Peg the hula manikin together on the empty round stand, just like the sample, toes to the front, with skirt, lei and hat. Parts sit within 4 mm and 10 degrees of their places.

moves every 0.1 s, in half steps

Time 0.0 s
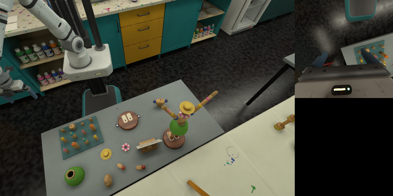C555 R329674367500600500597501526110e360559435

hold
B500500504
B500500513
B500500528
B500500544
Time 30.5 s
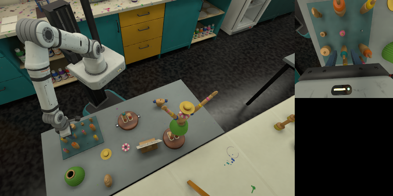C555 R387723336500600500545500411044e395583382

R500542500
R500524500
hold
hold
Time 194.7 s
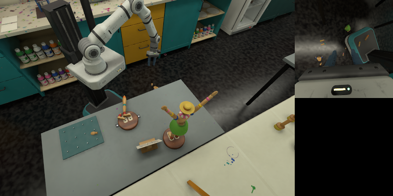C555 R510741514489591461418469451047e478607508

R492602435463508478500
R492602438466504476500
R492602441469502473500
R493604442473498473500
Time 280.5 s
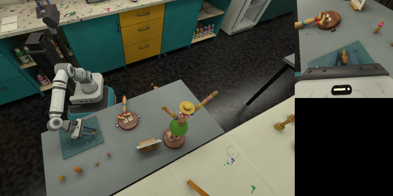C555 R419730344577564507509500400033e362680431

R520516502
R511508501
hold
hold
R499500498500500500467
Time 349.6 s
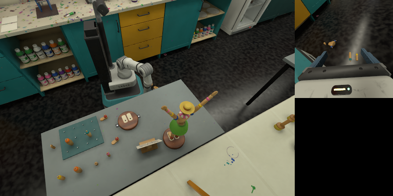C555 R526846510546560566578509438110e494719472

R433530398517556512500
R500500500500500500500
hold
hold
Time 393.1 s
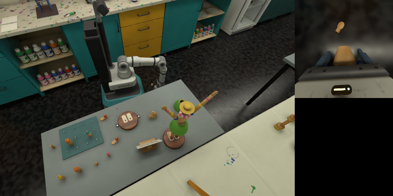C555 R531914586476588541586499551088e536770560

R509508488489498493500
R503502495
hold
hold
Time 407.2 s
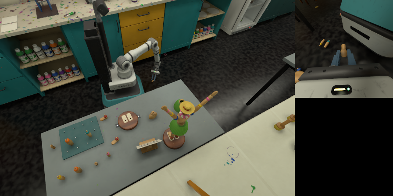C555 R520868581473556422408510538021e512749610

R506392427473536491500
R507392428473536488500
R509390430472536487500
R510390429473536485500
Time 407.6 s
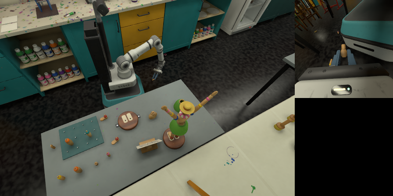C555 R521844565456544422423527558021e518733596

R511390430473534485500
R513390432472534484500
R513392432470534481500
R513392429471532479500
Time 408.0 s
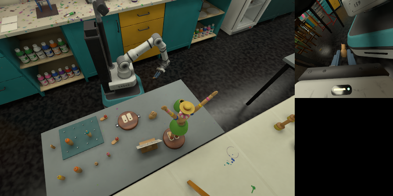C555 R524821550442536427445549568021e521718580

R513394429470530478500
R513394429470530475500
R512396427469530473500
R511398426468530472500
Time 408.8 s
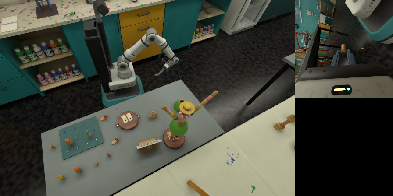C555 R527776517429536440505588546021e508689550

R503404419465526461500
R502406418464526460500
R500408416463526456500
R499410414461526454500
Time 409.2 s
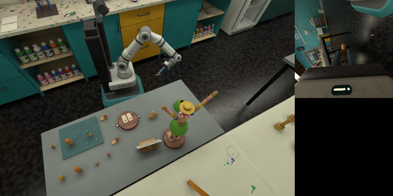C555 R527756499430544444542589517021e495678540

R498412413461524454500
R497414411463524453500
R500414409463522450500
R503416406462522448500
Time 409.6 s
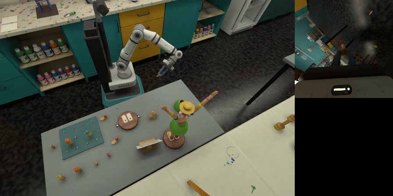C555 R527739482435552444568572488021e482671534

R505420402462520448500
R511426397464518447500
R519434391467514447500
R525446386469510451500
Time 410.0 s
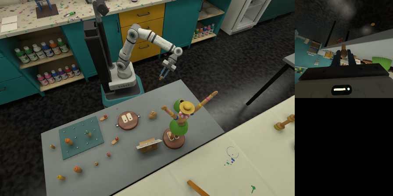C555 R529721457451559437587529460021e474668529

R534468387474506457500
R542492394480502462500
R536514419489498473500
R526526449495496484500
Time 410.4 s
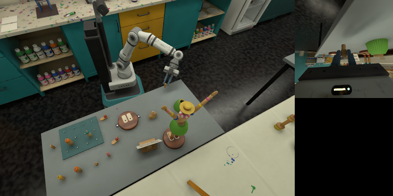C555 R536720437464562430589502455021e476670523

R517522476
hold
hold
hold
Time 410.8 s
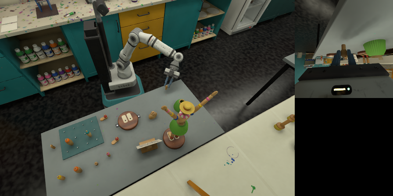C555 R537722435466562430590500456021e477671521

R500514500
R502526499
R502528499
R500520500
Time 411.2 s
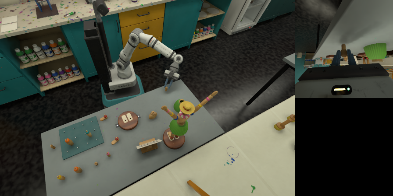C555 R537726435466562429590500456021e478671521

R500512500502500499500
R500508500
R500506500
hold
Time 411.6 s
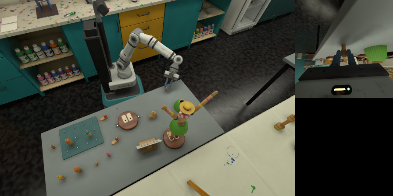C555 R537728435466563430590500456021e478672520

hold
hold
R498502501
hold
R500502500
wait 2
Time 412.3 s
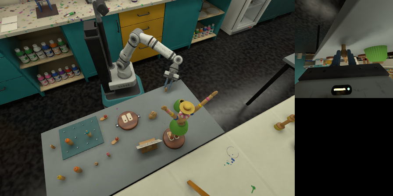C555 R537729435466563430590500456021e479672520

R500500500500500500528
hold
hold
hold
R500500500
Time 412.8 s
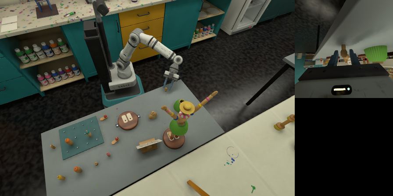C555 R537729435466563430590500456040e479672520

hold
hold
hold
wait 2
R509484518500500500496
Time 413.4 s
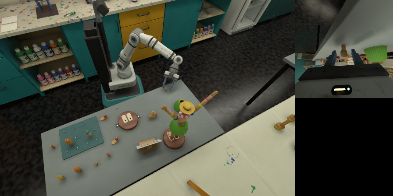C555 R538729435466563430590500456049e479672520

R518466536
R525454554500500503500
R522454564502498509500
R510470578508496524500
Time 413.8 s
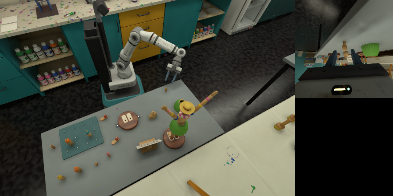C555 R542719448464562430590505458045e479671525

R495494588516494540500
R488522585523490553500
R483538579528488559500
R487554571531488559500
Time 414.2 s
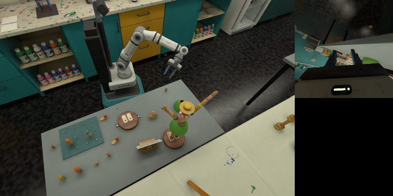C555 R540723464448557436585541467045e484672529

R492566565534488560500
R497576558537488557500
R502582554540486555500
R505590552542486551500
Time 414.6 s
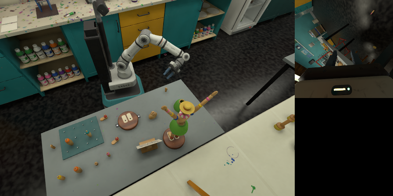C555 R540741478430546445557582496045e495679530

R510598548545486548500
R513606546547484544500
R516612543548484541500
R516616540546484536500
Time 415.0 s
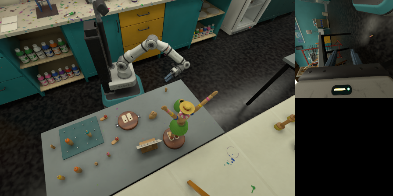C555 R543765488422539451526591532045e509691531

R517618538546484530500
R516618536545482526500
R516620536544482524500
R514620535543482520500
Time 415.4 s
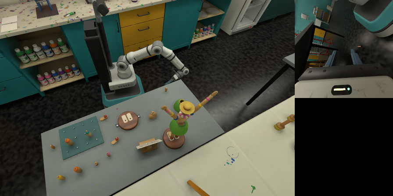C555 R546788495421539453505580559045e521706533

R516620533541482516500
R514620535541482514500
R515622532540480512500
R515620532537478509500
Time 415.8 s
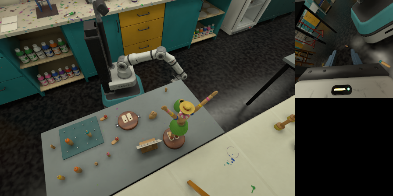C555 R550818503423545455484555582045e530723535

R516622533536478507500
R514622535536478504500
R513624533535476503500
R515622532534474501500
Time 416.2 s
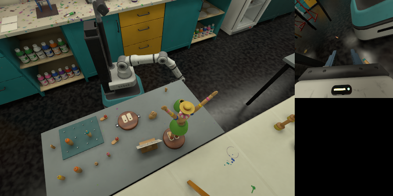C555 R553845511429554455467531589045e536739539

R516624530532472503500
R516624530530470499500
R515624529529470498500
R515622526529470498500
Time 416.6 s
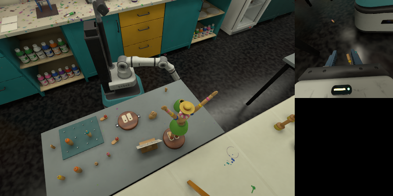C555 R557872517439563453447511584045e538758544

R514624522526472497500
R508622514520474497500
R503614508516478495500
R497588500510486497500
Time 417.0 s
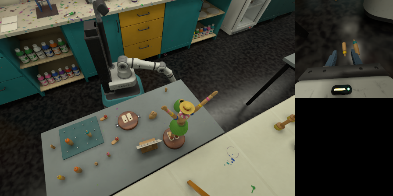C555 R558895520447570452434501575045e537777547

R492560493506494498500
R493532495
hold
hold
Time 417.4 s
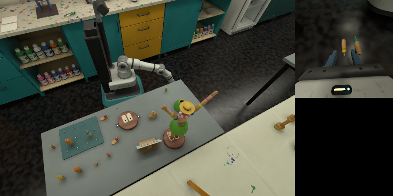C555 R557903519449572453432499573045e535784546

hold
R490512490
R480524480
R476530478
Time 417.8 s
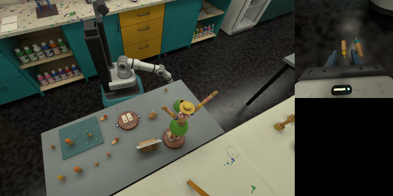C555 R555907517449572453432499573045e535786545

R480528480
R481528482
R481524482
R485520484
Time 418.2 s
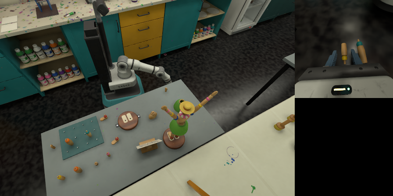C555 R551912513449572453432499573045e534790542

R486518488
R492512493
hold
R500500500
hold
R500500500500500500460
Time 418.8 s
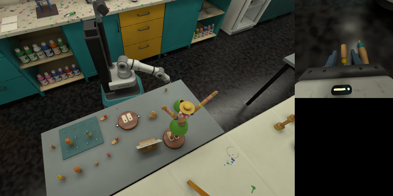C555 R549914511449572453432500573045e533791541

R500500500500500500460
R500500500500500500460
R500500500500500500460
R500500500500500500467
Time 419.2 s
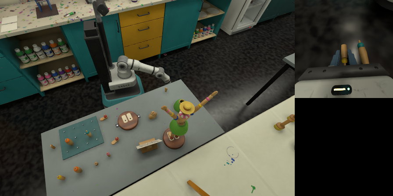C555 R549914511449572453432500573020e533791541

hold
hold
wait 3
R500482500
R499460498
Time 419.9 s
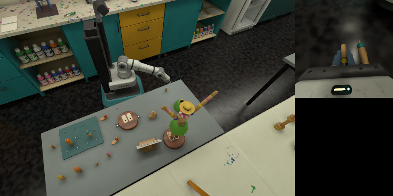C555 R549913511449572453432500573017e534790541

R497432500501498502500
R493410501501496507500
R490390500501492514500
R486378498503488520500
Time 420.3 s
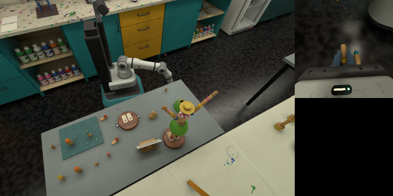C555 R548895511448570451429496570017e538771541

R485372497504488522500
R485372494504490522500
R485372491505492519500
R486372488506494518500
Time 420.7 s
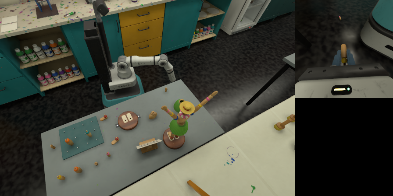C555 R544867510442564449425483564017e537747541

R487374487506496518500
R486376485507500515500
R483376485507502512500
R482376484509504511500
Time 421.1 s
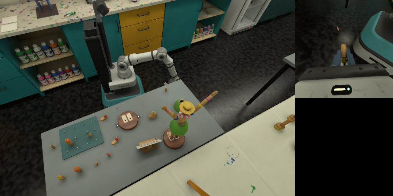C555 R542844508437561451426473562017e531725538

R479378483510508510500
R476378483512510509500
R474380483515512506500
R472382481515514503500
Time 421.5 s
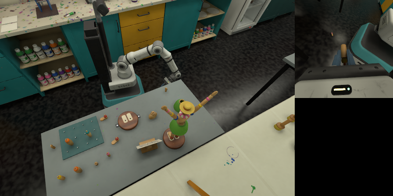C555 R537817504431561460431463563017e520705533

R470384481517518499500
R468384482520520497500
R467386480523522494500
R468388479525526490500
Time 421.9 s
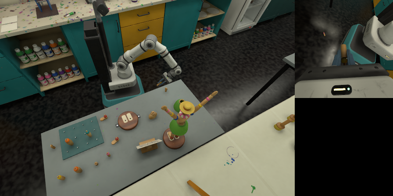C555 R529789499428568482440454566017e504687527

R469390476528528483500
R473390475530528479500
R478390472532530473500
R484392464534532466500
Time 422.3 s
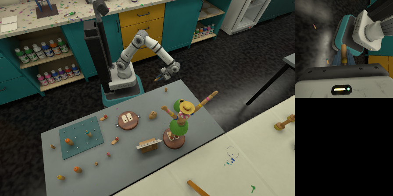C555 R523765494440579513446448567017e484674521

R493396455534532459500
R501400446530530454500
R505404432525528450500
R508410423522524447500
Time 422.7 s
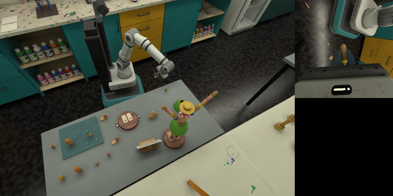C555 R522742482476587542444452567017e469669516

R509420411518522448500
R508428403512520447500
R503438394508520448500
R497446388505518451500
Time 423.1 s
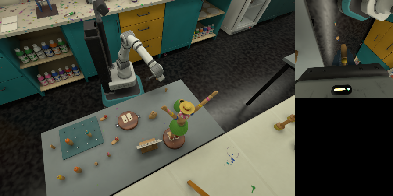C555 R523726461517584552438469572017e461670508

R492460382499516453500
R486472381496516455500
R480488384495516461500
R479504392496514465500
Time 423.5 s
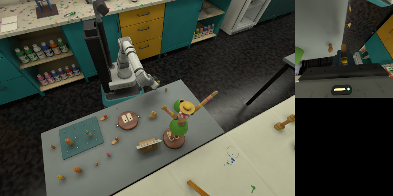C555 R520719439546575547439488578017e457674495

R483520420496510475500
R487528451496506485500
R496520478498504494500
hold
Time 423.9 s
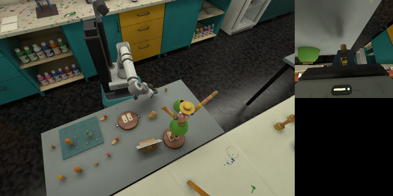C555 R517722424561567542443500582017e454678488

hold
hold
R500514500
R500528500498500501500
